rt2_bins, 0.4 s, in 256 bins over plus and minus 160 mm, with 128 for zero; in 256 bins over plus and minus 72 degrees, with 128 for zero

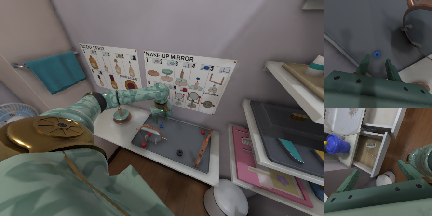R 262 -271 953, -4 -54 -84, -75 57 -33, 110. L 436 360 964, 0 0 -100, -85 52 0, 44. Base. Head 42 41. Camera 106 57 1456, 56 51 -65, 67 -74 0

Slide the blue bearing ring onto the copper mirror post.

0 128 128 128 128 128 128 0 128 127 126 128 128 128 153 128 128 128 128 128
